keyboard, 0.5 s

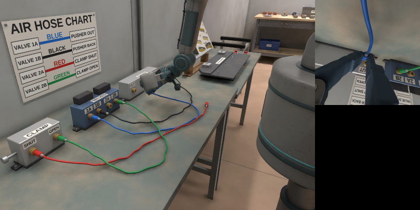R -38 434 1045, -61 70 37, -53 -1 -85, 13. Base. Camera 1346, 0 44 90, 100 0 0

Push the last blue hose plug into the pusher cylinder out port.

> a12 f4 w2 q4 x13
